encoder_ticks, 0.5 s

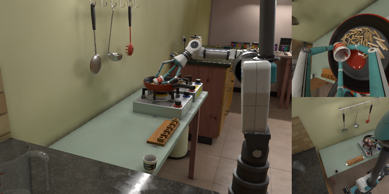R joints 113 105 -106 104 -58 53 -50, 524 -430 971, 61 47 -64, -50 -39 -77, 46, tips 0 -29 199, 26 15 199, -25 15 199. Torso joints 259. Camera 142 1017 1357, 29 -90 -31, -95 -31 1
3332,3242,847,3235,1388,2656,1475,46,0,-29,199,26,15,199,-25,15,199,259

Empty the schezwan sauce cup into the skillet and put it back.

3324,3053,995,3170,1178,2957,1742,31,0,-19,196,12,8,195,-12,8,195,260
